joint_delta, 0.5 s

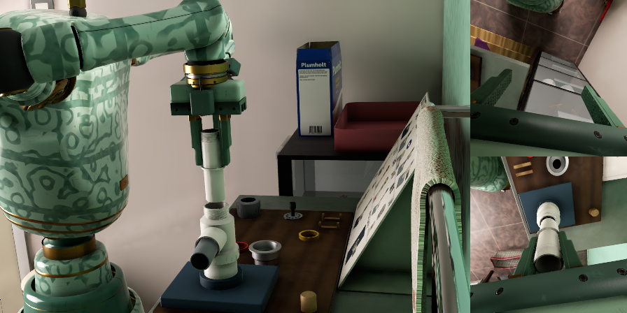R joints 137 72 -117 106 -117 116 -91, 447 -404 248, 0 0 -100, 100 -9 0, 31. L joints 104 53 -95 135 123 -105 115, 364 191 153, 0 0 -100, 0 100 0, 110. Torso joints 269. Base. Camera 634 -1375 514, -15 95 -26, 99 14 -6

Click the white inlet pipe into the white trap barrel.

R470511500513499463523491
